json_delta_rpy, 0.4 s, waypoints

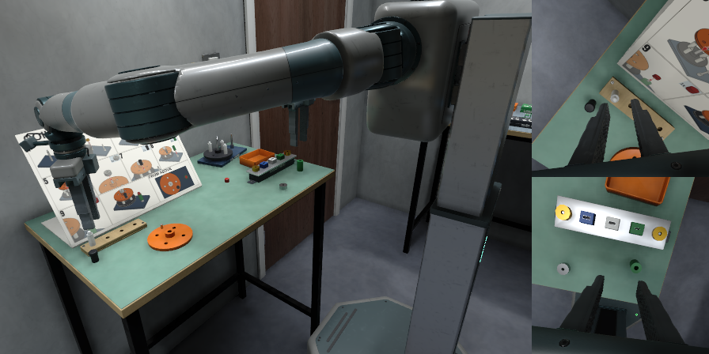R 394 -8 125, 0 0 -100, 1 -100 0, 48. L 578 623 80, 0 -1 -100, 72 -70 0, 32. Base. Camera -195 936 514, 55 -71 -43, -80 -60 -3

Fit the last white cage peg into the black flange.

{"right": {"position": {"x": -0.2, "y": -0.3, "z": -0.1}, "rotation": {"roll": 0.1, "pitch": 0.0, "yaw": 0.0}}, "left": {"position": {"x": 1.2, "y": 13.2, "z": -0.6}, "rotation": {"roll": 0.5, "pitch": -0.2, "yaw": 0.0}}}
